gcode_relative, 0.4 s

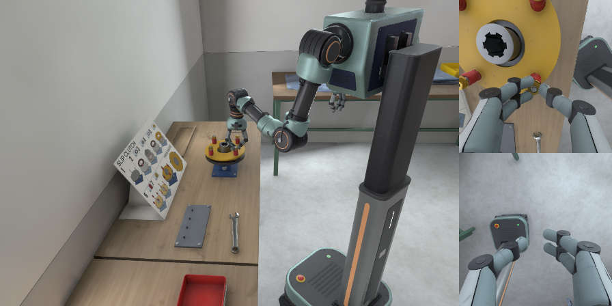R 363 -322 1040, 0 0 -100, 0 -100 0, 22, tips 0 -20 145, 12 19 146, -12 19 147. L 447 289 1002, 4 5 -100, -69 -72 -6, 6, tips 0 13 145, 12 -10 146, -12 -11 146. Base. Camera -561 1053 1699, 70 -51 -50, -60 -80 -4

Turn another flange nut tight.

T1 G91 G1 X0.0 Y0.0 Z0.0 A0.0 B0.0 C0.0 S21.9
T2 G91 G1 X-0.8 Y2.4 Z-0.1 A-0.5 B0.2 C-48.7 S0.0
